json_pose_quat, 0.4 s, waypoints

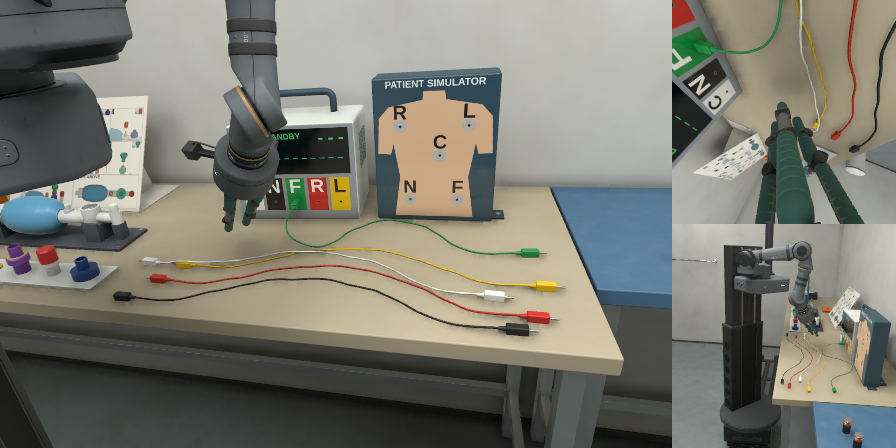R 346 218 82, -2 63 -78, 4 -78 -63, 26. Base. Camera 128 -581 432, 43 79 -43, 86 -51 -8
{"arm": {"position": [0.346, 0.218, 0.082], "rotation": [0.334, -0.942, -0.021, 0.004], "gripper": 0.026}, "base": [0.000, 0.000, 0.000]}

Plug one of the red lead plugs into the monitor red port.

{"arm": {"position": [0.253, 0.191, 0.070], "rotation": [0.364, -0.894, -0.241, 0.101]}}
